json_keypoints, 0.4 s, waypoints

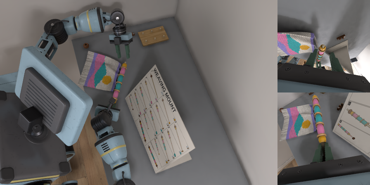R 454 160 49, 35 61 -71, 87 -50 1, 10. L 573 395 115, -1 -62 -79, 79 -49 37, 41. Base. Camera 382 -432 1440, 14 41 -90, 96 -27 3
{"right": {"points": [411.2, 87.1, 134.3, 440.8, 167.8, 49.3, 466.4, 153.2, 49.4]}, "left": {"points": [574.8, 468.9, 209.4, 597.3, 379.7, 126.5, 548.9, 409.8, 103.7]}, "base": [0.0, 0.0, 0.000]}

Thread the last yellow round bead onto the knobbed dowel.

{"right": {"points": [427.1, 73.5, 134.6, 466.2, 149.0, 49.4, 482.8, 137.9, 49.4]}, "left": {"points": [612.3, 441.4, 209.3, 634.5, 352.3, 126.3, 586.2, 382.5, 103.5]}, "base": [-9.2, -16.2, 0.068]}
